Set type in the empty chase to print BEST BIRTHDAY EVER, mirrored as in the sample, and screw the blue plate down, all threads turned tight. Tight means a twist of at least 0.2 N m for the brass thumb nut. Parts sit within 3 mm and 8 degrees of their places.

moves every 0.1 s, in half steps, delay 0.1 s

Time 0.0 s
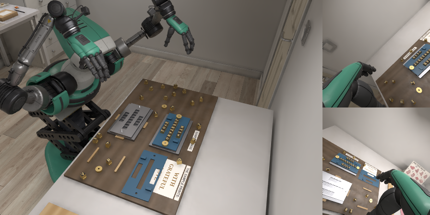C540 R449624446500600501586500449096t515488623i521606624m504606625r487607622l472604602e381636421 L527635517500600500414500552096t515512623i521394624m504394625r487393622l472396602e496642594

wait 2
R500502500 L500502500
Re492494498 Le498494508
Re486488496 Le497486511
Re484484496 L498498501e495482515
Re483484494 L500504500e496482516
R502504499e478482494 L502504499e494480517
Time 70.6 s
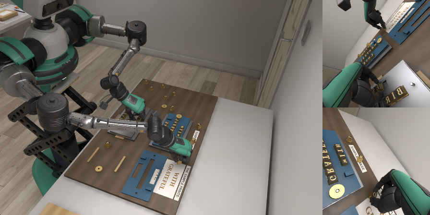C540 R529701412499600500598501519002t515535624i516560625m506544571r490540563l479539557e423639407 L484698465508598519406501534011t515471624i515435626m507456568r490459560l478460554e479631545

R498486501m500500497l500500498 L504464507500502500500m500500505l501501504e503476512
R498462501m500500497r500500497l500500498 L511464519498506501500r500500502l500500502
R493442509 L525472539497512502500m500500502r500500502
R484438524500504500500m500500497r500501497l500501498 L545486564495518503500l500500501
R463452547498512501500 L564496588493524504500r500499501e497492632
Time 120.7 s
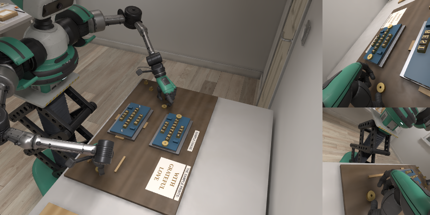C540 R453701402499600503460497592021t516522606i517572607m506543574r490540566l478539560e387634384 L515701499503600497439504579022t517479606i517428608m506456574r490460566l478461559e469631597

R501512497 L499510498
R501524497 L502522499
R500528500 L502528499
R500524500e508502502 L500526500
R500518500 L498518501
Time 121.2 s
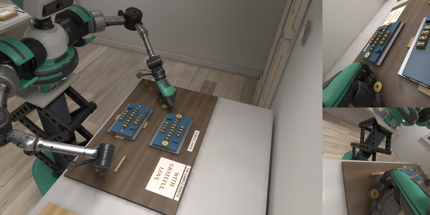C540 R453706402499600503460497592021t516522606i517572607m506543574r490540566l478539560e388636385 L515706499502600497439504580022t517479606i517428608m506456574r490460566l478461559e470633596

R500510500 L498512501499498498500
R498506501
L500500500500500500500
hold
hold
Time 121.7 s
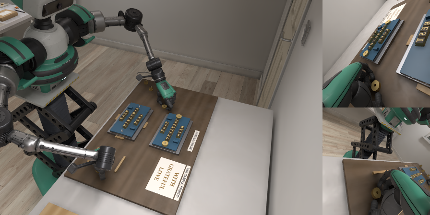C540 R453708402499600503460497592021t516522606i517572607m506543574r490540566l478539560e389636385 L515708499503600497439504579022t516479606i517428608m506456574r490460566l478461559e470634596

Rt500502500i500497500 Lt500497500i500503500
Rt501505500i501495500 Lt501495500i501505500
hold
Ri501495500 Li501505500
Ri500495500 Lt500498500i500505500
Rt500501500i500495500 Lt500498500i500505500
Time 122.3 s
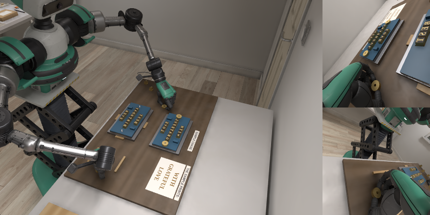C540 R453708402499600503460497592013t517527606i518566608m506543574r490540566l478539560e389636385 L515708499503600497439504579014t517474606i518434608m506456574r490460566l478461559e470634596

Rt500502500i499500500 Lt500497500i500501500
Rt500500499i500499500 Lt500500499i500501499
Rt500502499i501497498m500500499r500500498l501501498 Lt500498499i501503498m500500498r500500498l501500499
Rt500504498i501494497m500500497r500500497 Lt500496498i501506497m500500497r500500497l501500497
R500496500l501500497 L500496500m500500497
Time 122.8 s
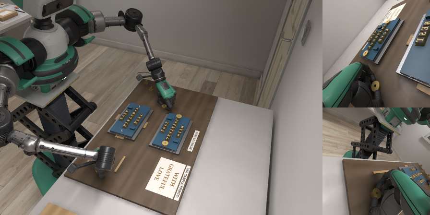C540 R453708402499600503460497592011t517527606i518564607m506543573r490540565l479539559e389636385 L515708499503600497439504579012t517473606i518436607m506456573r490460565l479461559e470634596

R500474500t500505499i501493498m500500497r500500497l501500497 L500474500t501495498i501507498m500500497r500500497
R501450502500498500500m500500497r500500497 L497450499t501495498m500500497r500500497l501499498
R506442518500494500500m500500497r500500497l500500498 L484440496500492500500m500500497l501499498e496476509
R512448540500486500500t500505498m500500497r500500497l500500498 L465446493500482500500m500500497r500500497l500499498e497480506
R524468572500472500500 L434470486501468502500e500494500
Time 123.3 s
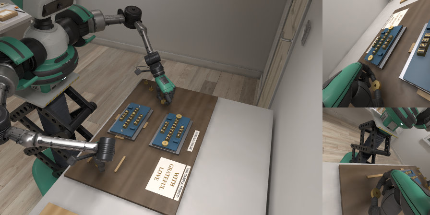C540 R454699404499600503457497590010t518528607i518564608m506543568r490540561l479539555e388633384 L513699498503600497436504577011t518472607i518436608m506456569r490460561l479460555e469631597

R537486601500460500500m500500497r500501497l500501498 L406490479501454502500m500500497r500499497l500500498e510506485
R542498622499454503500e590502538 L394500474500446500500
R544500630501452502500e599502550 L397502475500448500500m500500497r500499498l500499498
R544500625502454499500m500501498r499501499l500501498e598502560 L422504481500460500500
R539500614500458500500e588506566 L449510488500474500500
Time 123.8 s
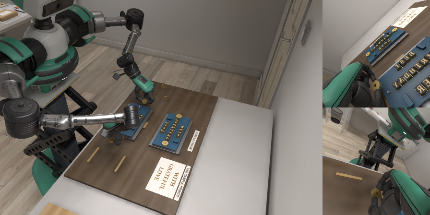C540 R464696434497600503426496567010t518529607i518564608m506543565r490541558l479540552e407633393 L489696493503600498410504544011t518472607i518436608m506456564r490459557l479459552e473633591

R529506585500468500500e566508556 L476508495m500499498r499499499l500499499
R518510554502480499500m500501499r500501499e541508538 L490504499
R508508525502490499500
L499498498502500499500
R499500498
